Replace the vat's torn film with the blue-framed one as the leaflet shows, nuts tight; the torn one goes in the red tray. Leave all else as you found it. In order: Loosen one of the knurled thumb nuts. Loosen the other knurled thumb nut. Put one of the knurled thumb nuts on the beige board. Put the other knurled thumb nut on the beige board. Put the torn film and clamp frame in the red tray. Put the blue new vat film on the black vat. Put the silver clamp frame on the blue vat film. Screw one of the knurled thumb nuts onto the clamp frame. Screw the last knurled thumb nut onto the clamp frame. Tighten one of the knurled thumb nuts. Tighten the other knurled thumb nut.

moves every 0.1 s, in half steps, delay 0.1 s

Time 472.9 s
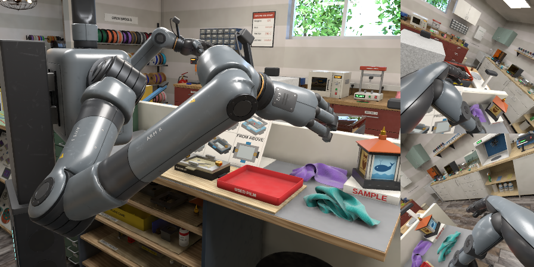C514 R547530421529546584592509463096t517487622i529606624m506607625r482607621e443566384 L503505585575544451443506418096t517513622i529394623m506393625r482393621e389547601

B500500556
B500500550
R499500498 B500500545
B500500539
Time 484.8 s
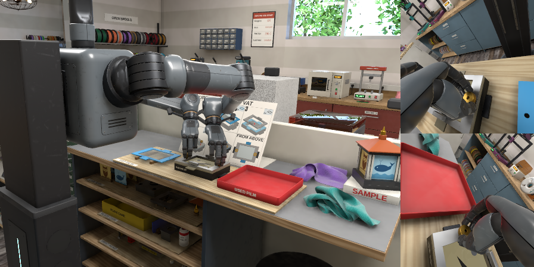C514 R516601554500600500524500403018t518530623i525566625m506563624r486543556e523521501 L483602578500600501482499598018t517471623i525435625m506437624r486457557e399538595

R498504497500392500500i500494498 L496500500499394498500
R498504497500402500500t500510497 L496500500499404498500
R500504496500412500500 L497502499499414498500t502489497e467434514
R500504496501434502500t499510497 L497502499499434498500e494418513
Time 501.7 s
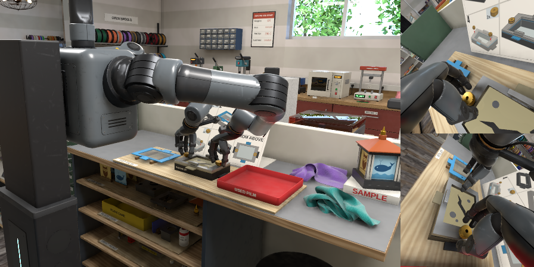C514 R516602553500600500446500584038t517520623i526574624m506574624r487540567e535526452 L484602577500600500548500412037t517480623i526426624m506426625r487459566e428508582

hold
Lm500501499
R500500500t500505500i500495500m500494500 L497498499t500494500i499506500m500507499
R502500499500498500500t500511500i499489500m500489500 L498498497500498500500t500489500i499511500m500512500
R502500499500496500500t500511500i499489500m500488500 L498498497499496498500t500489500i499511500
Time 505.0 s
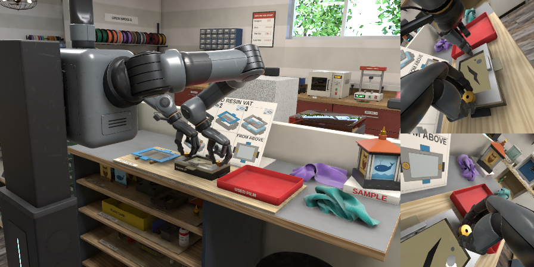C514 R516601554500600499597499478018t517530623i525566624m506563624r487542557e527509494 L483602578500600500404500529018t516470623i525435624m506436624r487458557e385513601

hold
R503502501
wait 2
R501502502503502501500t500508498i500496499m500498499r500501500 L497502499500504500500t502492499i500505499m500503499r500499500
R501502502503508501500t500503500i500499500m500499500 L497504499500508500500t501497500i500502500m500501500
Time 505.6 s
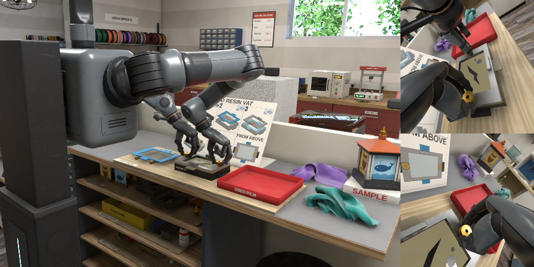C514 R516601554500600500597500477018t517530623i525566624m506563624r487542557e527509493 L483602578500600500405500530018t516470623i525434624m506436624r487458557e385514601

R499502503500520500500t500499500i500501500m500501500r500499500 L499504498500520500500t500501500i500499500m500499500r500501500
R499502503500536500500t501499500i500501500m500501500r500499500 L499504498501538502500t500501500i500499500m500499500r500501500
R499502503500566500500t501498500i500502500m500502500 L500504500501566502500t500502500i500498500m500498500
R499500503498592501500t501498500i500503500m500502500 L500502500501592502500t500502500i500498500m500498500
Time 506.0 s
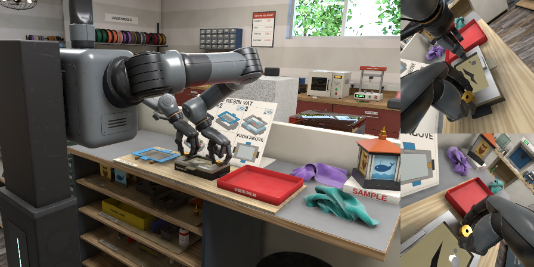C514 R516602554500600501590500457022t517527623i525567624m506565624r487542557e526511495 L483602578500600501413499549021t516472623i525433625m506434624r487458557e384519601

R501502502498604501500t500494500i501506500m500507500r500500502 L500502500498606501500t500506500i501495500m500493500r500500502
R501500502498608501500t500494500m500508500r500499505 L503500501498610501500t500507500i501495500m500491500r500501505
R503500501498608501500t500495500m500508500r500499505 L504498500500608500500i500496500m500493500r500501505
R502500499498608501500i500502500m500503500r500499506 L503498498500608500500i500499500m500498500r500501506
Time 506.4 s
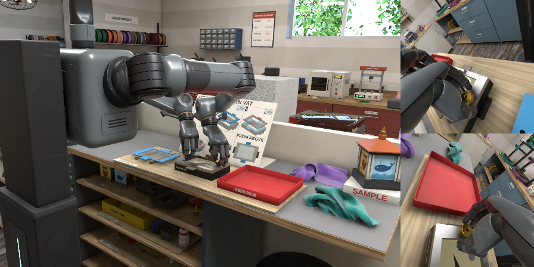C514 R516602555500600501531501405034t517522623i526572624m506573624r487541560e523521500 L483602578500600500475500597035t516478623i526426625m506426625r487459560e396530598

R502500499500606500500t500498500r500500505 L502500499501608502500t501502500r500500505
R502500499499606498500r500500504 L502498499503608501500r500500504
R503500498498608501500 L502498499503610501500
R503500498500608500500 L502498499503610501500
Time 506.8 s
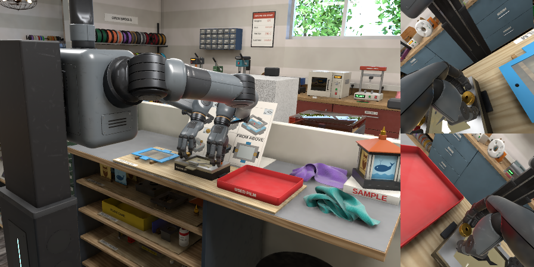C514 R516602554500600500451500413038t517520623i526574624m506575624r487540566e524529498 L484602578501600499554500584037t517480623i526426625m506426624r487460566e417530589

R502500496500606500500 L502498499503608501500
R501500497500608500500 L501498497503610501500
R501498497500608500500e533502408 L499500498503608501500
R500498496500606500500 L500500500504608500500
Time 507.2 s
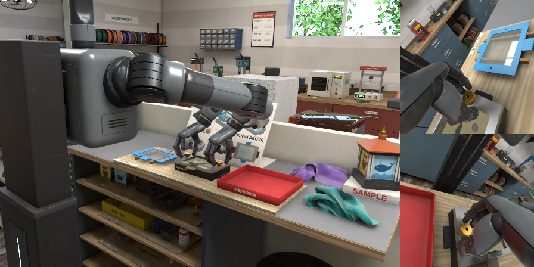C514 R517602554500600500403500477038t517520623i526574624m506575624r487540566e530534484 L484602577500600499599500516038t517480623i526426625m506426624r487460566e429525581

R498500497500608500500 L500498500503610501500
R498500497501608502500 L499498498501610502500
R498498497500608500500 L497498499500608500500
R496498498500604500500 L497500499500602500500
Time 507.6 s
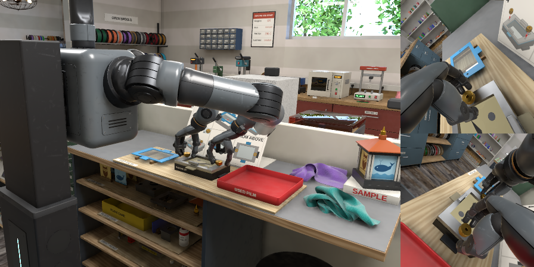C514 R517602553500600499417500556038t517520623i526574624m506575624r487540566e535532463 L484602577500600500578500437038t517480623i526426625m506426624r487460566e431515580

R493498499503564501500 L497500499500564500500
R495498498504522500500 L497498499500522500500
hold
hold
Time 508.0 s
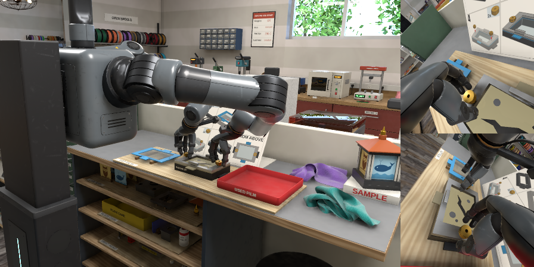C514 R516602553499600501446499584038t517520623i526574624m506575624r487540566e535527452 L483602577500600500548500412038t517480623i526426625m506426624r487460566e428507582

hold
R497500499
hold
R497500499499500498500
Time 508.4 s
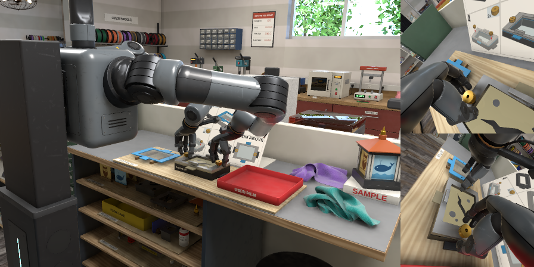C514 R516602553500600501446499584038t517520623i526574624m506575624r487540566e535527452 L483602577500600500548500412038t517480623i526426625m506426624r487460566e428507582

hold
hold
L500500500
R498500501
Rt500504500i500496500m500496500 L500500500t500496500i499506500m500505500
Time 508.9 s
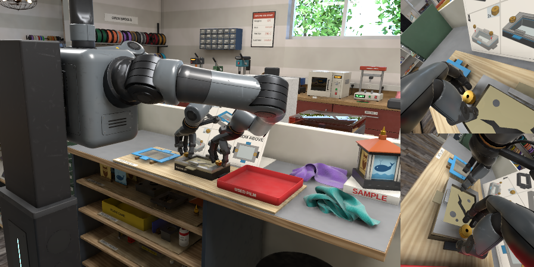C514 R516602553500600501446500584038t517520623i526574624m506575624r487540566e535527452 L484602577500600500548500412038t517480623i526426625m506426624r487460566e428507582

R500500500498498501500t500510500i499491500m500490500 L501500502t500490501i499511500m500510500
R502498499498496501500t500511500i499489500m500489500 L501500502500498500500t500489501i499511500m500512500
R502498499500494500500t500502500i500498500m500499500 L503500501500494500500t500491500m500505500
R502500499500486500500t500502499i500500499m500501499r500500499 L502500499500486500500t500499500i500500499m500504500
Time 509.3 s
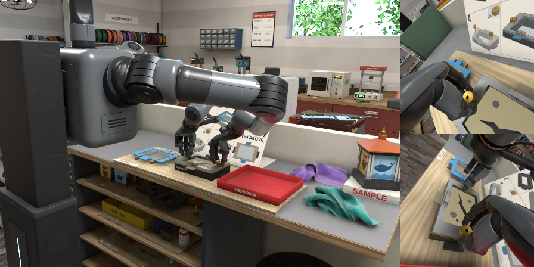C514 R516602553500600500443500582021t517528623i525567625m506565624r487540566e535527453 L484602577500600500550500414020t517472624i525435626m506436625r487460566e428508582

R502500499500474500500t501506498i500497499m500499499r500500497 L501500497502474499500t501496498i500505498m500501499
R503500501501454502500t501510498i500495499m500496499 L502500499500452500500t501491497i499508498m500504498r500500497
R501500502501422502500r500500497 L503500501499422498500
R500500504502400499500t500509498i499494499m500495499r500500497 L501500502499402498500t502490498i499508498m500504498r500500497
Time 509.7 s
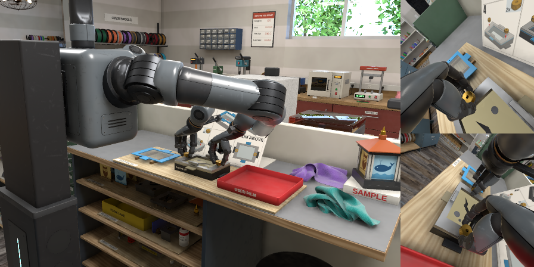C514 R516602553499600500417500556019t518531623i525567624m506566624r487540563e535532459 L484602577500600500579500438019t516471623i525435625m506436624r487460564e430513580

R500500504502392499500i499493499m500494499 L501500502500394500500i499509498m500505498r500500497
R499500503502392499500r500500497 L501500502500392500500t503488497i499509497m500506498r500500497
R498500504502392499500t500509497 L501500502499392498500r500500497
R498502504500392500500r500501497 L501500502499392498500r500500497
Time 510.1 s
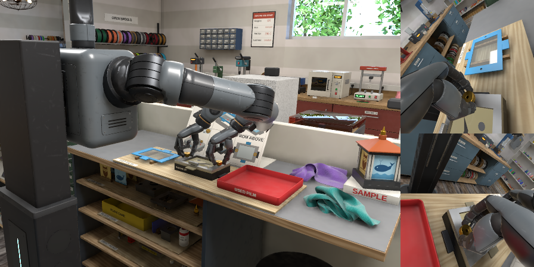C514 R516602553499600501403500477018t518530623i525565625m506565624r487541560e531534480 L484602577500600500599500515018t516470623i525435625m506437624r487460561e430524580

R498502504499390498500 L499500503500392500500
R498500504501390497500 L499502503500392500500i499510498m500505498r500499498e453520534
R498500504502390499500r500501498 L499502503501392497500
R497502502502392499500 L498502501501392497500
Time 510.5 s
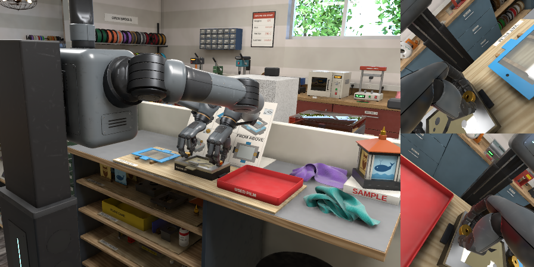C514 R516602554499600500442500418018t518530623i525565625m506565624r487542558e526532493 L484602578500600501564500577018t517470623i525435625m506437624r487459558e424529584

R497502502501392497500 L497502502499392498500i499510497r500499499
R497500502501392497500 L497502502499392498500
R497500502502390499500t499510498r500501500 L498502501499392498500
R496502500503390501500e504450500 L498502501501392497500
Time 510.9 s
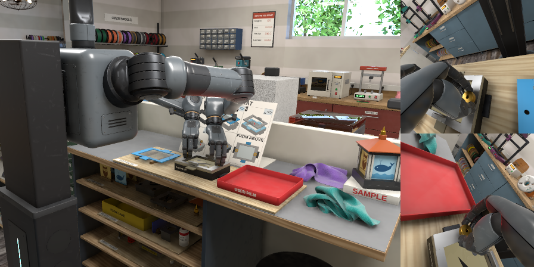C514 R516601554499600499521500402018t518530622i525565625m506564624r486542556e523525500 L484602578499600500486500599018t516470623i525435625m506437624r487458557e405531595

R497500499503390501500 L496502500501392497500
R497502499503396501500 L496502500501398497500
R497502499503408501500 L497502499501408497500e456444511
R499502498503418501500e511484482 L499502498502418499500e493408504
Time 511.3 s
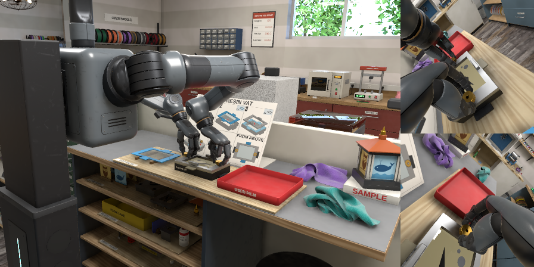C514 R516601554499600500584500446018t517531623i525566625m506565624r486543556e525514498 L484602578499600500419499559018t516470623i525435625m506437624r487458557e386526600

R499502498502442499500e510474478 L497500499502444499500e511416499
R499502498503476501500 L497500499499478498500
Lt503488497i499508498m500503499r500499499
Lt503492498i499507498m500502499
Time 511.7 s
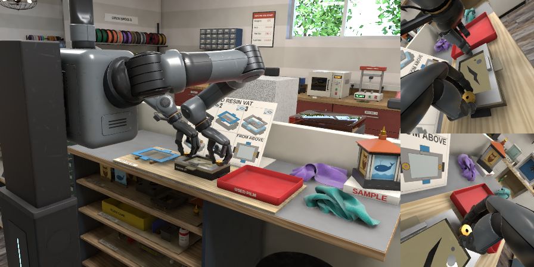C514 R516601554500600500597500477018t517530623i525565625m506565624r486543556e527509494 L484602578500600500404500529018t516471623i525435625m506437624r487458557e386512601

Rt499509497 Li499506498
R499502498500502500500t500504499i500498499m500498499 L497502499501504502500t501497499i500503499m500501499
R500504500500504500500t501500500i500501500m500501500 L497502499501506502500t499500500i500501500m500501500r500501501
R498504501500516500500t500499500 L497502499500516500500t500501500i500499500m500499500
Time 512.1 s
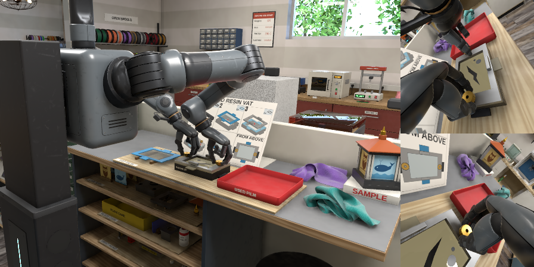C514 R516601554500600500597500476019t517530623i525566625m506565624r486543556e527509494 L483602578500600500405500531019t517471623i525434625m506436624r486457556e386512601

R500502500500530500500t500498500i500502500m500502500 L497502499500530500500t500502500i500499500m500498500
R500502500500558500500t500498500i500502500m500502500 L498502501501558502500t500502500i500498500m500498500
R501500502500588500500t500496500i500504500m500504500 L499502503501588502500t500504500i500497500m500497500
R501500502498604501500t500493500i501507500m500507500r500498504 L501502502500604500500t500508500i501492499m500491500r500501504
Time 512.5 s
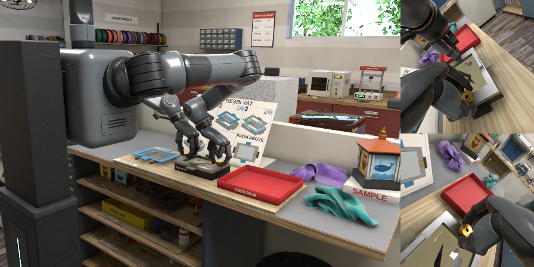C514 R516602554500600500583500445024t517528623i525569625m506568624r486543556e526513496 L483602578499600501421499561024t516473623i525432625m506433624r487458557e385520601

R501500502498608501500t500493500i500505500r500497506 L502500499498608501500i501493499m500491500r500501505
R503500501497608499500r500498507 L503498498498610501500i500497500r500501505
R504500500497608499500r500499506e492524507 L503498498500610500500m500499500r500501505
R503500498500606500500r500500504 L503498498503610501500r500501505
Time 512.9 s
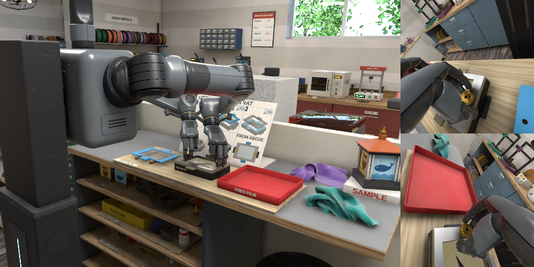C514 R516602554499600499506500400037t517520623i526574625m506574624r487540564e522524501 L483602578501600499501501600039t516480623i526425625m506424624r487459563e406530595

R502500499499608498500 L503498501503610501500
R503502498499608498500r500500501 L503498501504608502500m500501500
R503500498500608500500r500500501 L502498499504610502500
R503498498500608500500 L502498499504610502500
